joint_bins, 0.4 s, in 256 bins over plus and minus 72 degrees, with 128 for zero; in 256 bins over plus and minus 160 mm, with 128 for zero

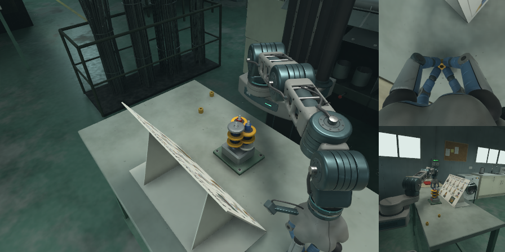R joints -27 -26 69 28 3 75 -121, 563 536 885, 9 10 -99, -99 15 -8, 14, tips 0 -17 156, 17 0 156, 0 16 156, -16 0 156. Torso joints 574. Base. Camera 894 598 1503, -41 -64 -65, -80 59 -6

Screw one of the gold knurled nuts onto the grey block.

138 118 113 139 127 139 129 0 128 128 128 128 128 128 128 128 128 128 128 128 128 128 128 128
